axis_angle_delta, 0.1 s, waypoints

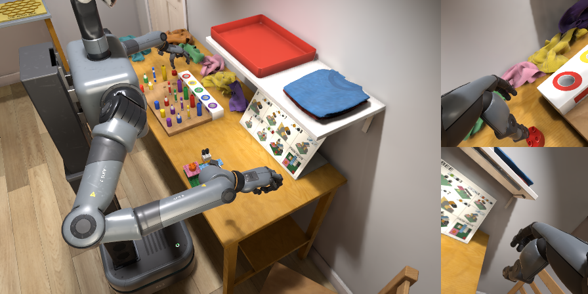R 419 -412 217, 47 -6 -88, 87 -15 47, 44, tips 17 16 124, 26 77 125, 6 77 125, -13 40 67. L 492 651 58, 16 0 -99, -99 -1 -16, 70, tips 17 -4 124, 28 -90 125, 6 -90 124, -13 -41 66. Base. Camera 20 -904 1045, 29 63 -72, 91 -42 1

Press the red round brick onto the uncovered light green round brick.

right position: 0.0 0.0 0.0; rotation: 0.23 0.82 -0.52 0.2; gripper: 4.5; thumb: 0.0 -0.1 0.0; index: 0.0 0.0 0.0; ring: 0.0 0.0 -0.1
left position: -0.2 0.0 0.1; rotation: -0.59 0.35 -0.73 0.3; gripper: 6.8; thumb: 0.0 -0.3 0.0; index: -0.1 0.3 0.0; middle: 0.0 0.3 0.0; ring: 0.0 0.0 -0.1
base: 0.0 0.0 0.0
